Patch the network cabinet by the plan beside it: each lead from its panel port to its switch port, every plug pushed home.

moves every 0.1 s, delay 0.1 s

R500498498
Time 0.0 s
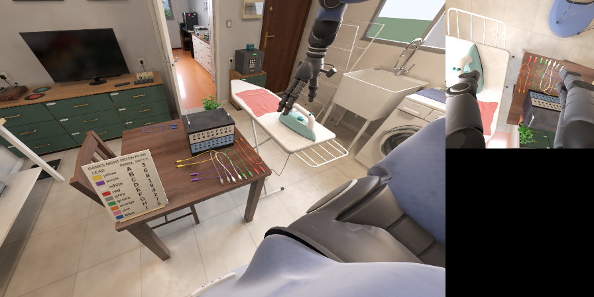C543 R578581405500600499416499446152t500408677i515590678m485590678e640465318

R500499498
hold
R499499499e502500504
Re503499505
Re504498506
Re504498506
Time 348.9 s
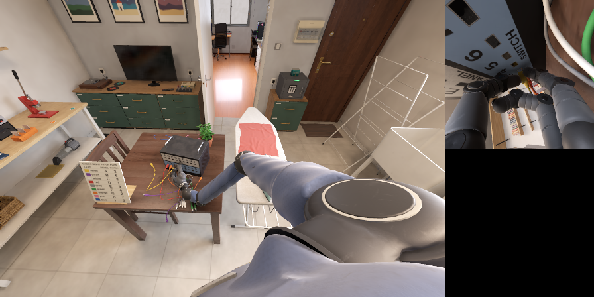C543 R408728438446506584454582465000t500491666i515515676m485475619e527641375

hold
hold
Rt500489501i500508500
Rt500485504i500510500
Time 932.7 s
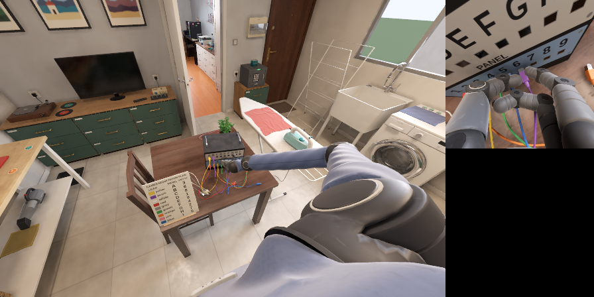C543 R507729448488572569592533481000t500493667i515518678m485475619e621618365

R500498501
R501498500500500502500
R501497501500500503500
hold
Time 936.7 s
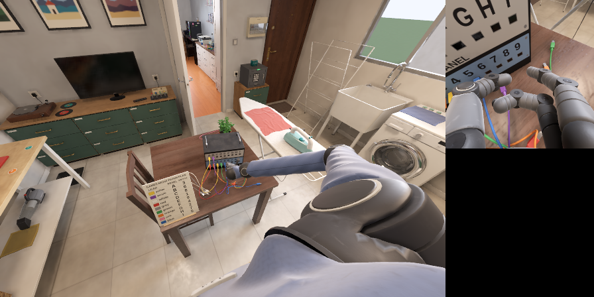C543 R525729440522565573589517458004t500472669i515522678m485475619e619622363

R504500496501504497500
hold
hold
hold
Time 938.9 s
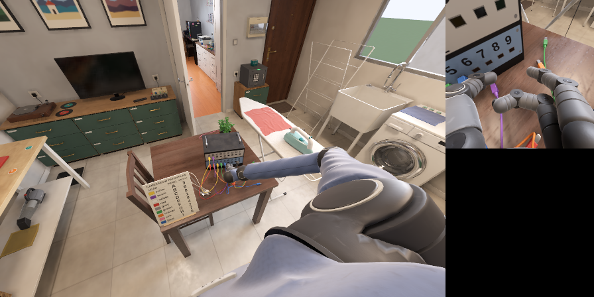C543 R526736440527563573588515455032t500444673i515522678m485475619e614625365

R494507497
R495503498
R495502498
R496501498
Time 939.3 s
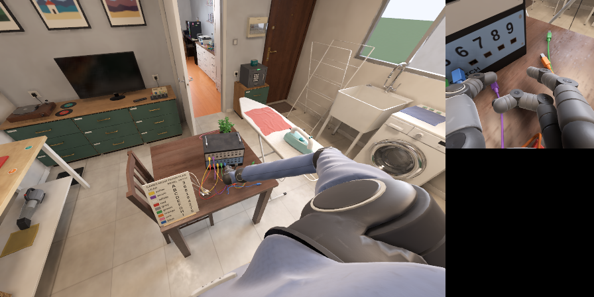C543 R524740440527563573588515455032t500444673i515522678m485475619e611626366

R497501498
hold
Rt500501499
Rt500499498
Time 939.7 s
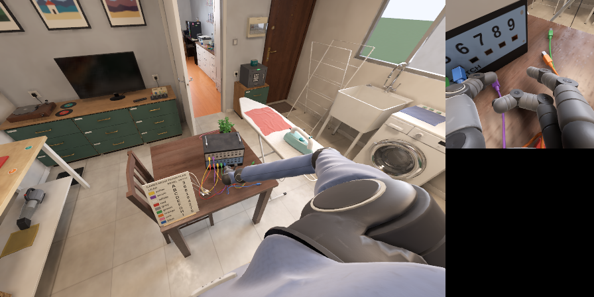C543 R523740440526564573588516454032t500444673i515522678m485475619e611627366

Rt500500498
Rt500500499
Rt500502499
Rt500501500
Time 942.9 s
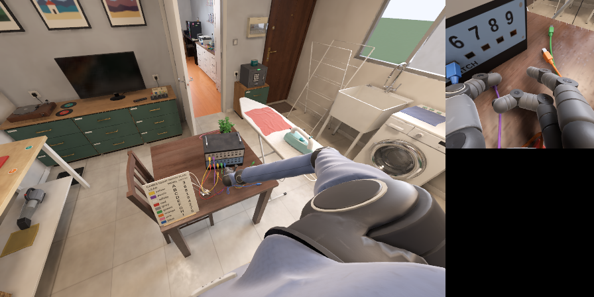C543 R524743439526563573588515455023t500453670i515522678m485475619e611626366

R512498496t500490503
R513498495t500493502
R514498494e510497495
R514498495
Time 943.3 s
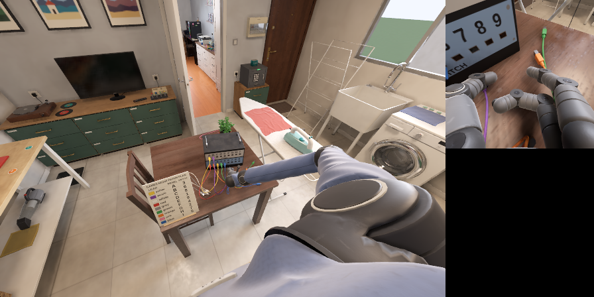C543 R530743438526563573588515455033t500443673i515522678m485475619e614624366

R514499495
R513498496
R513498496
R510498496t500501499
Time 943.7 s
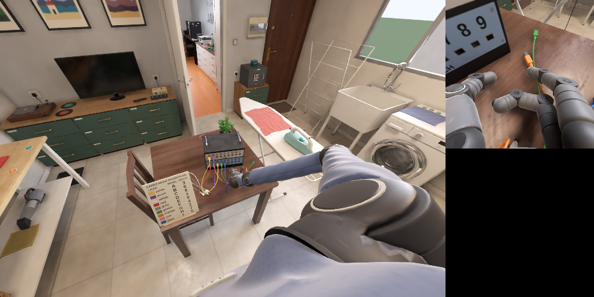C543 R536743436526563573588515455034t500442673i515522678m485475619e618621365

R507499496
R504498497
R503498498
R502498498
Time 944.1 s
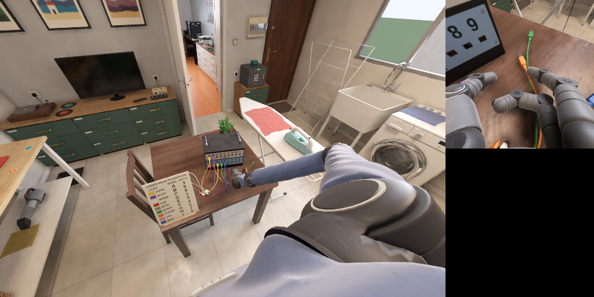C543 R538743436526563573588514455033t500443672i515522678m485475619e619620365

hold
hold
R493495501501500498500
R486492503501500496500
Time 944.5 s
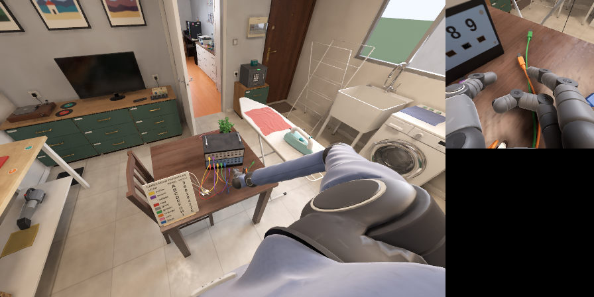C543 R537743436527563573588514455033t500443672i515522678m485475619e618620365

R482490504501500495500
R483491503500500495500
R484493503
R485497503
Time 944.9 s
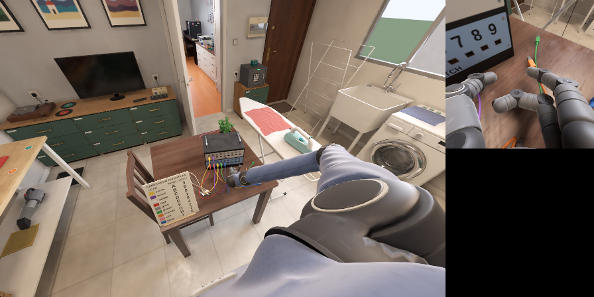C543 R531739438531561573589509455033t500443672i515522678m485475619e614623366

R485499503
R485500504
R486500503
R486499502
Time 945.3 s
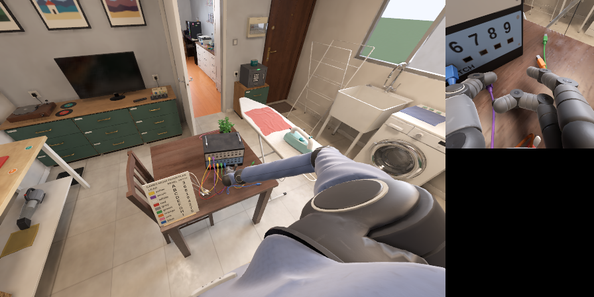C543 R524740440531561573589509455033t500443672i515522678m485475619e609627367

R491498502
R495498501
Rt500500499
Rt500499498
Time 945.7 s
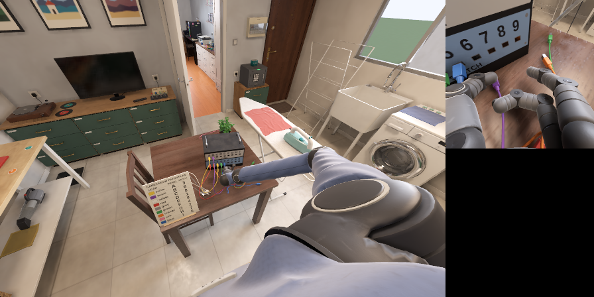C543 R522740440530561573589509456031t500445672i515522678m485475619e607627368

Rt500496497
Rt500494497
Rt500494496
Rt500496497
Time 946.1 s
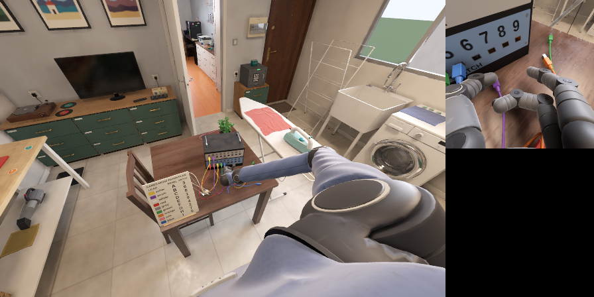C543 R522740440530561574589509456031t500445669i515522678m485475619e607627368

Rt500497499
R498500499t500499502
R498503499t500499504
R498505499t500500506
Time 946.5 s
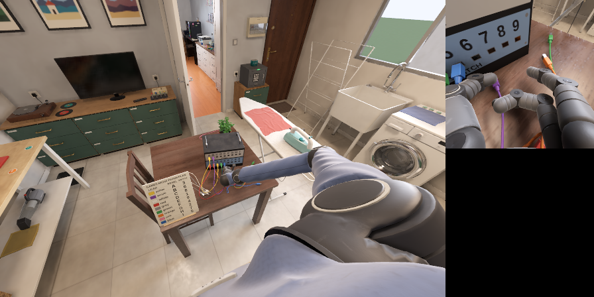C543 R522741440530561574589509456031t500445670i515522678m485475619e607627368

R498506499t500500506
Rt500498503
Rt500498500
Rt500495497
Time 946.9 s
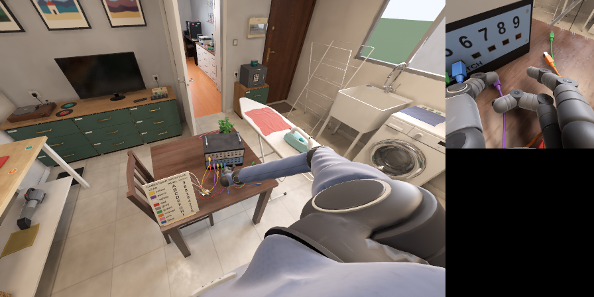C543 R522742441529561574589511456031t500445674i515522678m485475619e606627369

Rt500490496
Rt500490496
Rt500490496
Rt500495497
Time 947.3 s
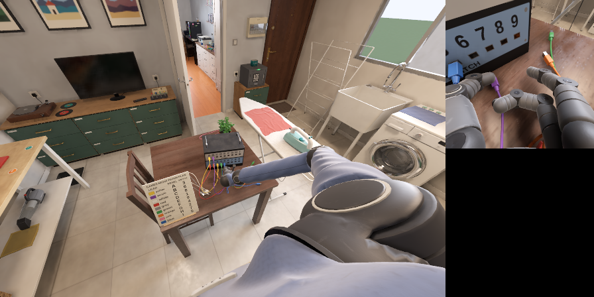C543 R522742441530561574589511456036t500440669i515522678m485475619e606627369

Rt500502498
Rt500509500
R499499498t500515501
R503500497t500516503
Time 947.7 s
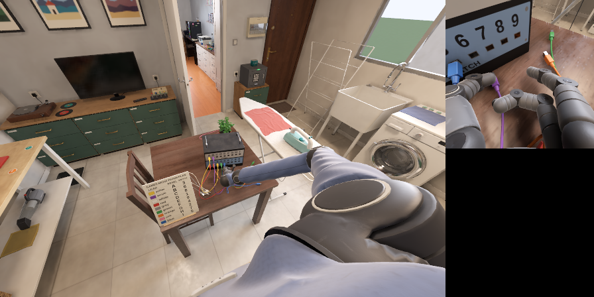C543 R522742441529561574589510456029t500447668i515522678m485475619e606627368

R506500496t500513504
R507501496t500506505
R506499497t500492504
R505498497t500479501
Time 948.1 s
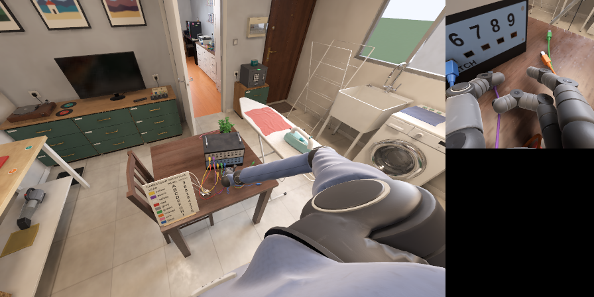C543 R525743439530561573589509456019t500457674i515522678m485475619e608627368

R504498497t500479500
R503498498t500483497
R502498498t500496499
Rt500503500
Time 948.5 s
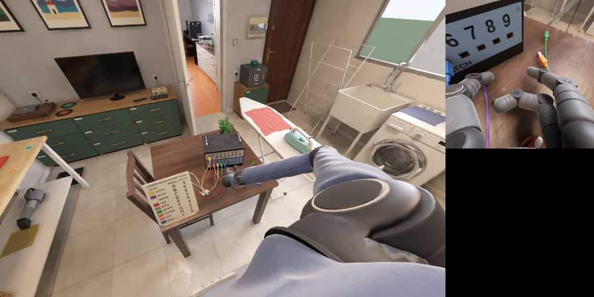C543 R526742439531561573589509455041t500435672i515522678m485475619e609626368

Rt500507501
hold
Rt500504499
Rt500502499
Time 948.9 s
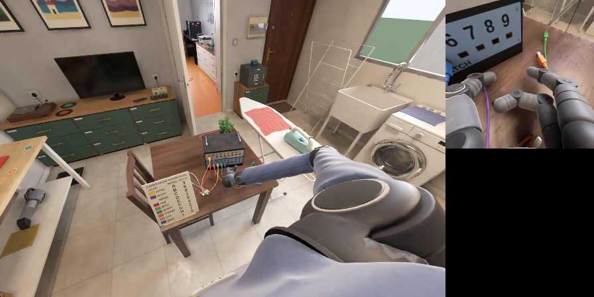C543 R526742439531561573589509455034t500442673i515522678m485475619e609626367

hold
hold
hold
R505494498500497500500
R508491498500494500500
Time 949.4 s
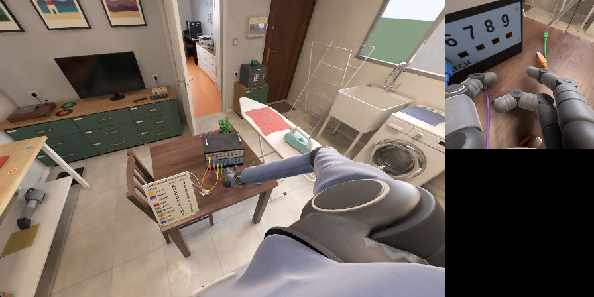C543 R527742439530561574590509457033t500443672i515522678m485475619e610625368

R505492501500490500500e508475511
R497496504500487500500e501475515
R493498506500486500500e498476515
R492498506500486500500e498479513
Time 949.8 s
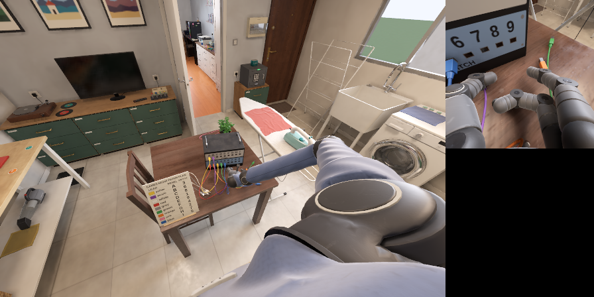C543 R526740441517561578596508473033t500443672i515522678m485475619e611614374

R491498506500486500500e499483510
R489499505500486501500e499487507
R487499505500486501500
R487499505500487500500
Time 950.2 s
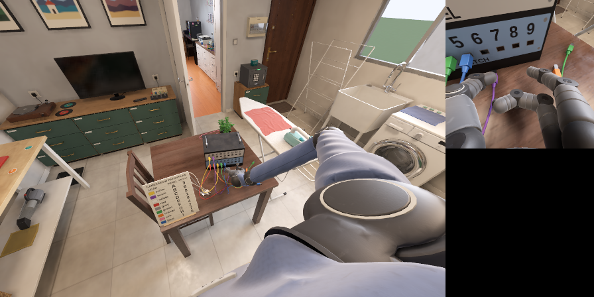C543 R522741443501561579599509492032t500444672i515522678m485475619e610607378

R491499503500491500500
hold
hold
hold
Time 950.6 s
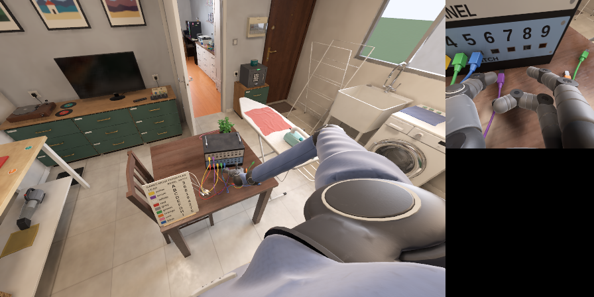C543 R519741444495561579600509500032t500444672i515522678m485475619e610606378

hold
R498498499
R495499499
R492500498
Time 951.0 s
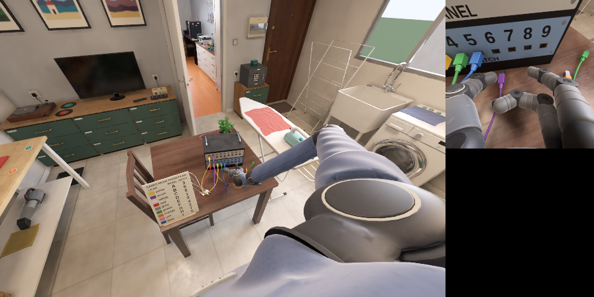C543 R519741445494561579600509500031t500445672i515522678m485475619e609606379

R494502498
R497504499
R499506499
R500506498
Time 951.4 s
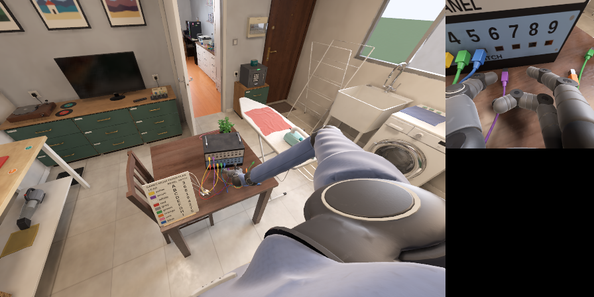C543 R517743445494561579600509500032t500444672i515522678m485475619e607608379

R504503498500501500500
R507500498500503500500
R509499498501504499500t500499501
R509498498501504499500
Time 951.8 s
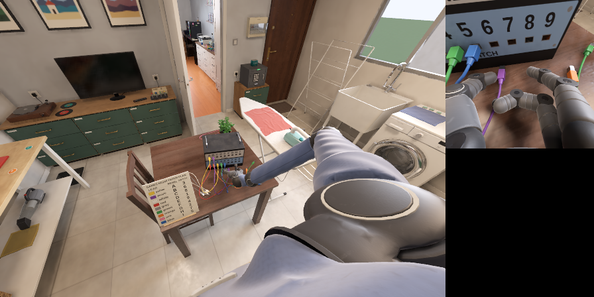C543 R520745444497561579600509497033t500443672i515522678m485475619e607609378

R511498497500506500500t500501500
R514498496500509500500t500502498
R515499494500510500500
R515499494500510500500t500501499
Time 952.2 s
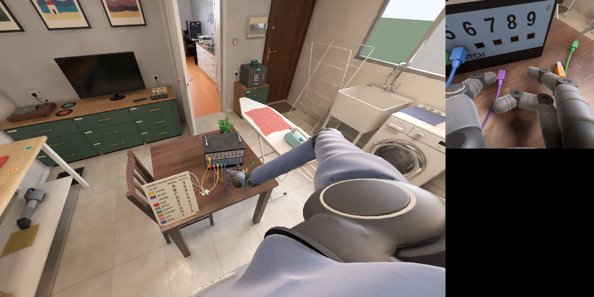C543 R525745443505561579599509486032t500444671i515522678m485475619e609610377

R515498494500510499500t500500501
R514498494500510499500
R514498494500511500500t500499501
R513498494500510500500t500499501
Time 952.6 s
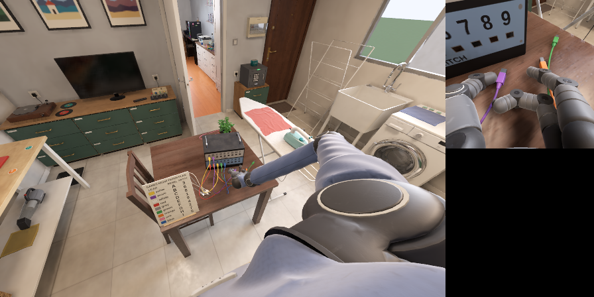C543 R532745441517561577595509472032t500444672i515522678m485475619e612613374

R507494495501507499500
R499491496501504499500
R496490496500503500500
R496491497
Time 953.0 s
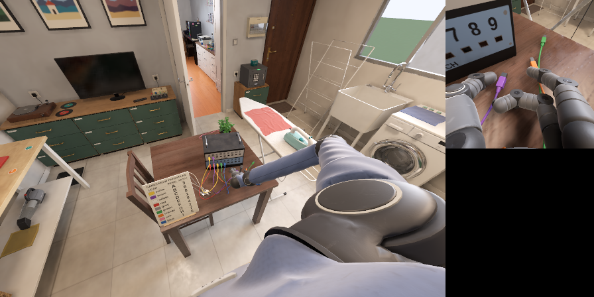C543 R533742439523561576593509464033t500443673i515522678m485475619e613615371

R498493498500501500500
R498496498500501500500
hold
hold
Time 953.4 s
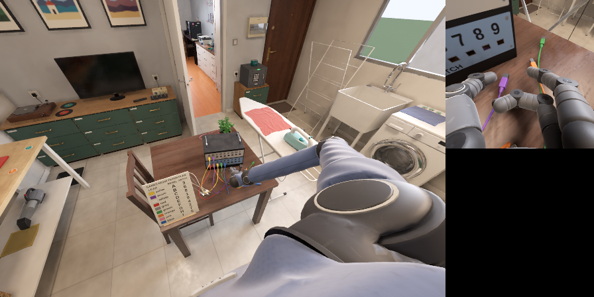C543 R533741439524561575592509463033t500443673i515522678m485475619e614616371

hold
R497498495501501497500
R494497492501502495500
R492497491501502494500
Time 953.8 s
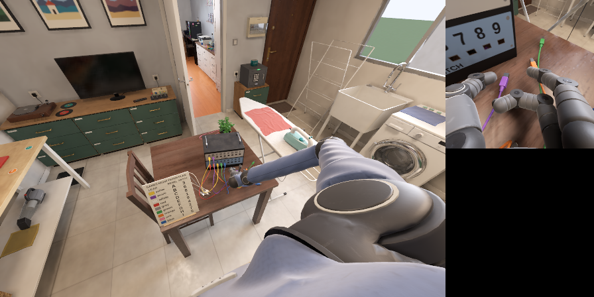C543 R531740438527560576592506462033t500443673i515522678m485475619e612617371

R494498492501502494500
R496502494501502496500
R499505497
R501506499
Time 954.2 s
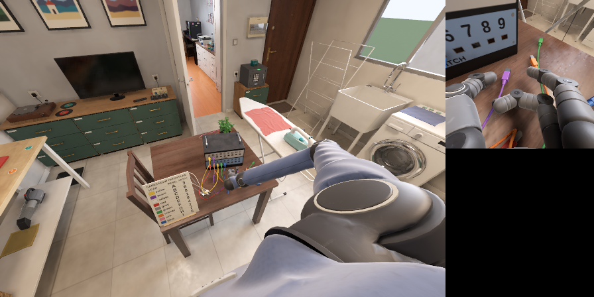C543 R530742436532557575592501460033t500443673i515522678m485475619e608621371

R501506499
R504503496
R507500494
R510499493t500501498
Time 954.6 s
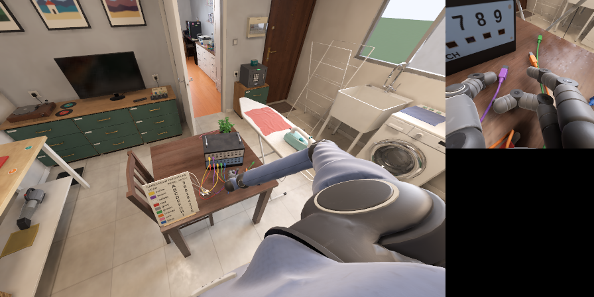C543 R532744435532557576592501460033t500443673i515522678m485475619e608620372

R510499492t500499498
R510498493t500497497
R509498495t500501499
R509498495t500502501
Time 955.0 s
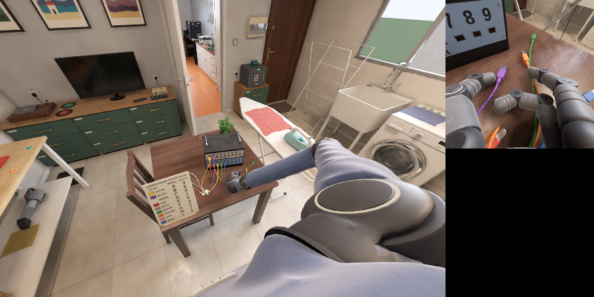C543 R536744432532557575592501460035t500441670i515522678m485475619e610618372

R509498495t500502502
R509498494
R508498495
R504494497t500500501
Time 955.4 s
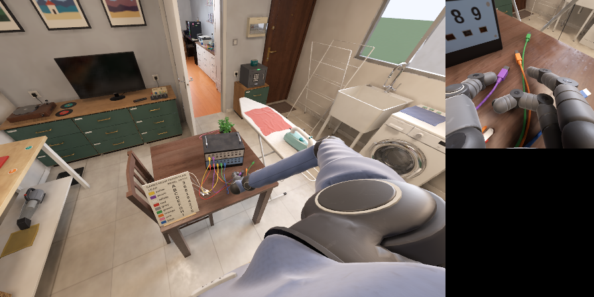C543 R540744431532557575592501460033t500443672i515522678m485475619e612616372

R500490499
R498488500
R497490500
R497493499
